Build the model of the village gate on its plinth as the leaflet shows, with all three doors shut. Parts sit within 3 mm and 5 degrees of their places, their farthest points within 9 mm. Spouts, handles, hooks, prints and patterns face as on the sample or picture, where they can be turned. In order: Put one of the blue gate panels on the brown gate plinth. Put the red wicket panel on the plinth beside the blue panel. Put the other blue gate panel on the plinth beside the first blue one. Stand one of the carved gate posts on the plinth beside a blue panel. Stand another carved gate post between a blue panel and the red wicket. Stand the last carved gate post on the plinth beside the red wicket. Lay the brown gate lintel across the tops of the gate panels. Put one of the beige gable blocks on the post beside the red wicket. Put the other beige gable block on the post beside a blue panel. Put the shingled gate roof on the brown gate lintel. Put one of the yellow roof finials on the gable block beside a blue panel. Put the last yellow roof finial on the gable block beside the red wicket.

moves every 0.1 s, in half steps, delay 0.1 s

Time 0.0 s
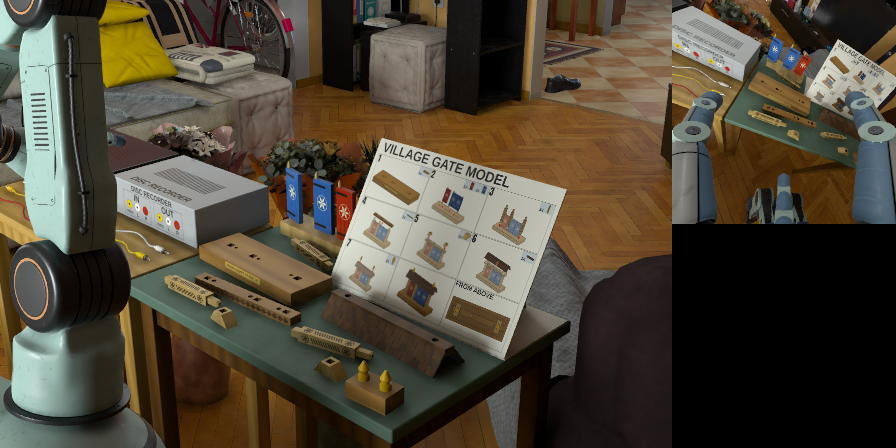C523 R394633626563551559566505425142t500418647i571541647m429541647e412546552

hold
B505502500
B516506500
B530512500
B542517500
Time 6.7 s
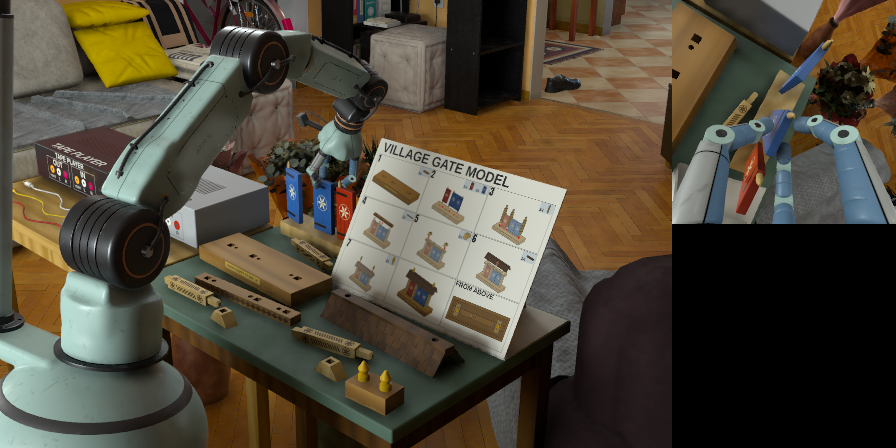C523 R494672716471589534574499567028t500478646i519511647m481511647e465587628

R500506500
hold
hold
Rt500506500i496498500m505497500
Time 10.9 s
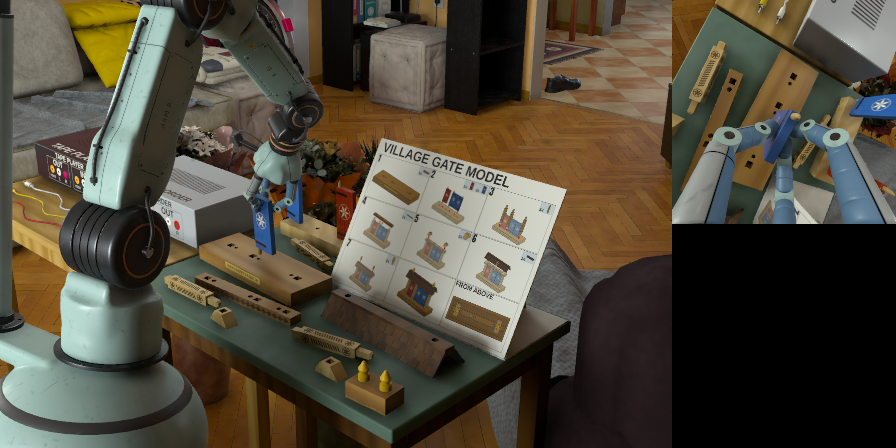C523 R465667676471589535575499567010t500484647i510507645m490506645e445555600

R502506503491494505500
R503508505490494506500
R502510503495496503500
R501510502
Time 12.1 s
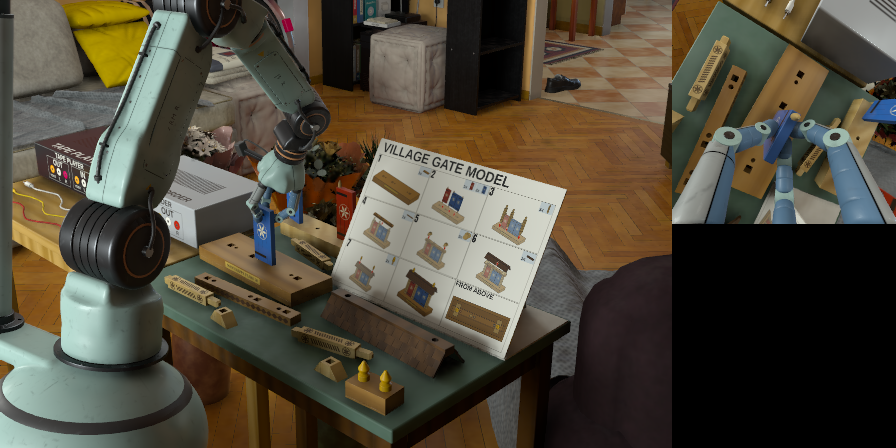C523 R465674677467590529572504569010t500484647i510507645m490506645e449559605

hold
R500504500
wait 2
R500500500t500507497i499497499m501496499
Rt500501500i500499500m500499500
R500500500t500498500i502501500m499501500
Rt500496500i504502500m496502500
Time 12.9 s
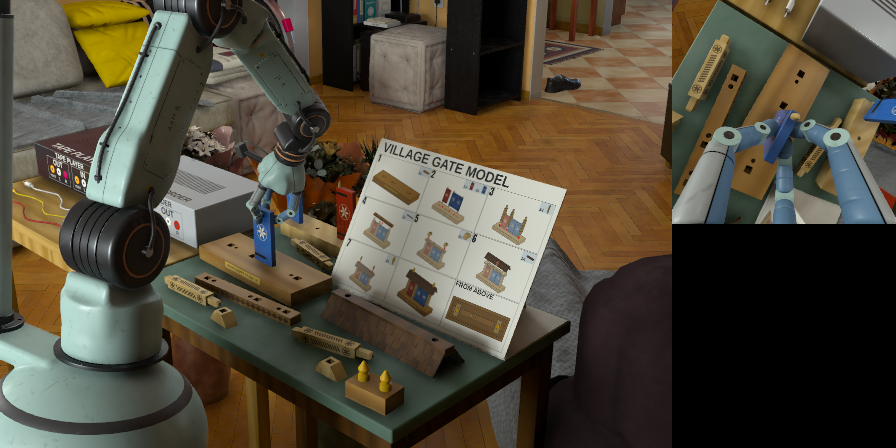C523 R465674677467590529572504569012t500483647i511507645m491507645e449559605

Rt500495499i506503500m493503500
Rt500495499i507503501m492503501
Rt500498500
Ri503501501m496502501
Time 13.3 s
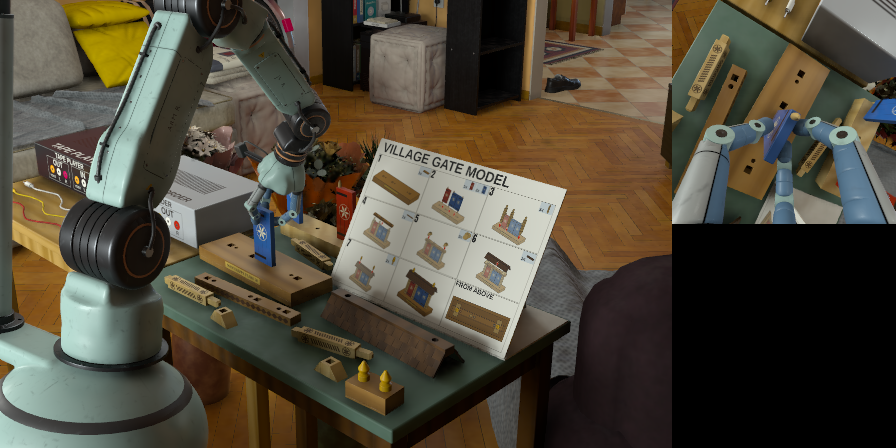C523 R465674677467590529572504569026t500477646i517510645m483510645e449559605

hold
hold
R500480500i501500501
R501460502m499500501
R510444506501500497500
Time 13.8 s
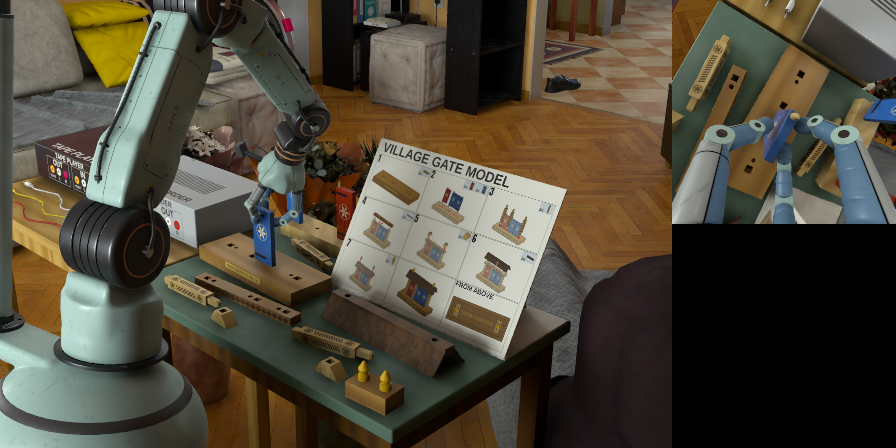C523 R465671677467590529572504569028t500478647i519511646m481511646e447558603

R525438516502500492500
R548446532504502484500
R568460546506504474500
R585476560497506467500
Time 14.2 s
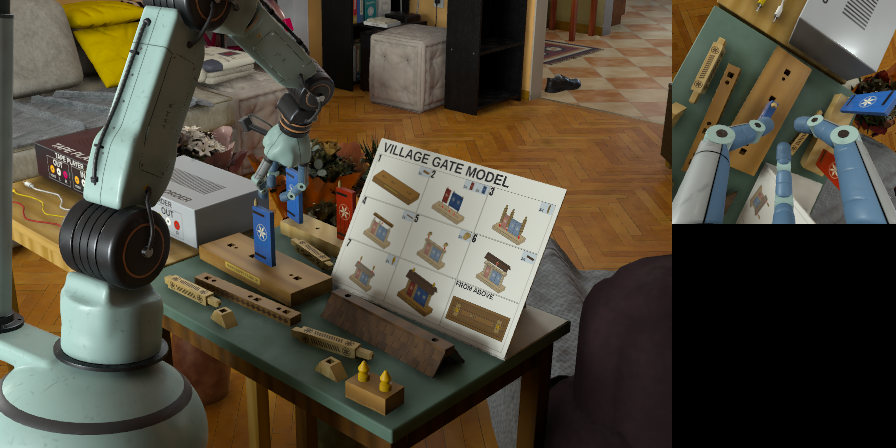C523 R476658684479592532573493568029t500478647i519511647m480511647e446556601

R593488566488506468500
R595496570476506475500
R591502565464506482500
R579508556463506487500
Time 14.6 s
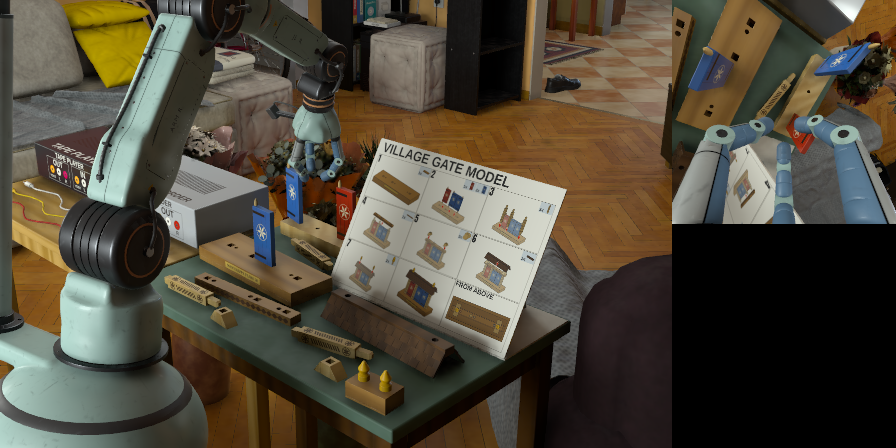C523 R493656696496598520574489567029t500478647i519511647m480511647e453568616

R565512545470504492500
R541520527484502496500
R522524515
R507516505499500498500
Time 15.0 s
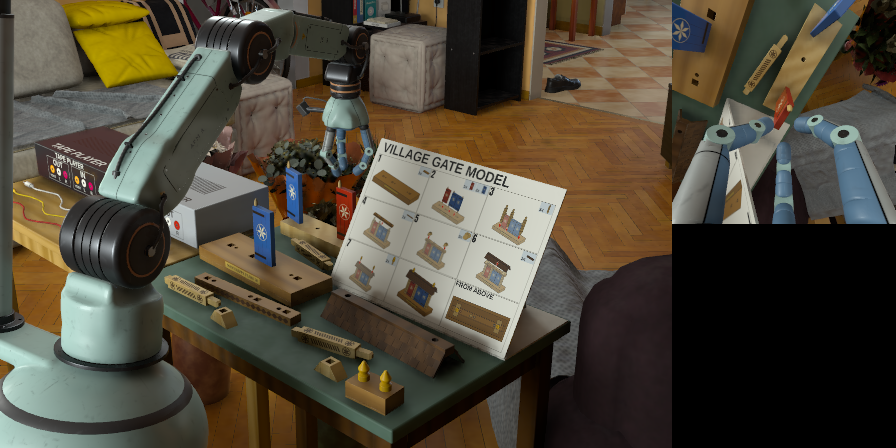C523 R506659704501600502575498566028t500478647i519511647m480511647e460585629

R501506502
hold
R500500500
hold
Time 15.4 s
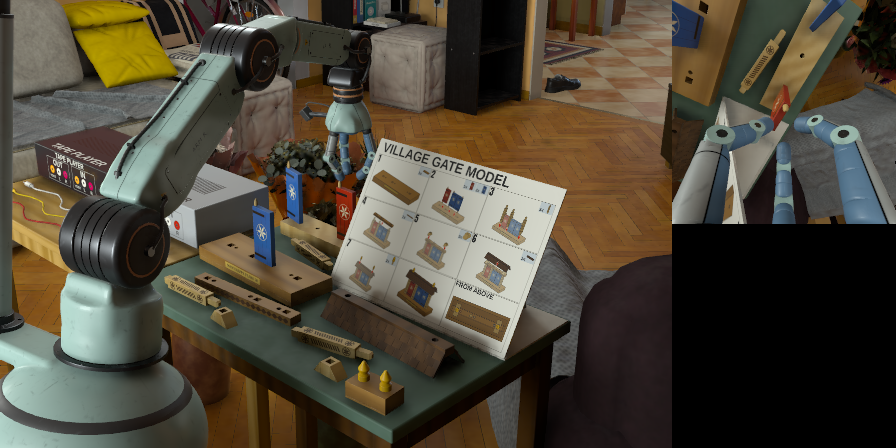C523 R506661704502600501575498566028t500478647i519511647m480511647e460585629

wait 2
R497510499499494503500
R495522499499488503500
R497536499
R500544500
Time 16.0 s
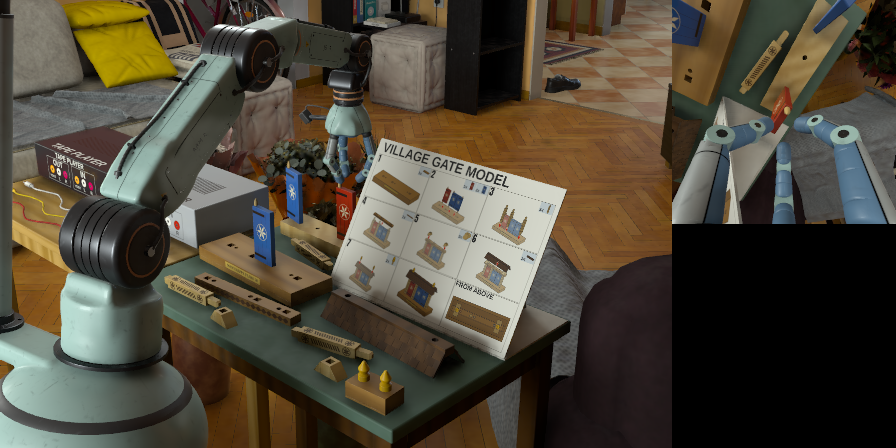C523 R505664704500600501571499570028t500478647i519511647m480511647e461586630

R500544500
R500538500
R500522500
R499508498
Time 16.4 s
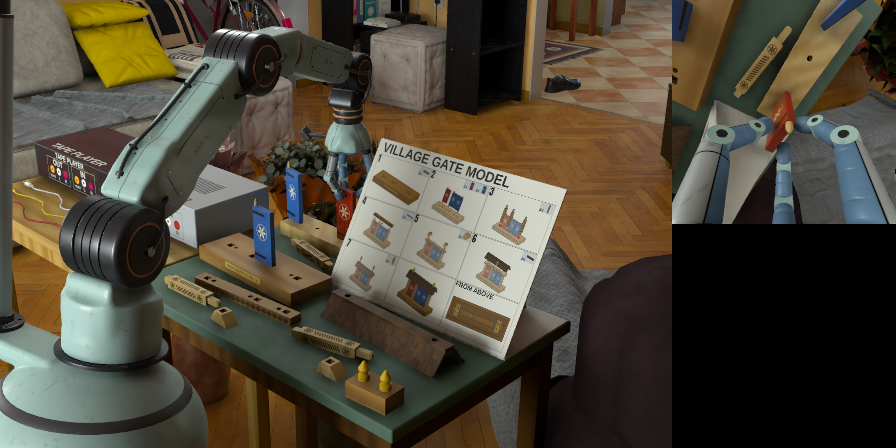C523 R506673704500600501571499570028t500478647i519511647m480511647e461588631

hold
hold
Rt500505500i495498500m505497500
hold
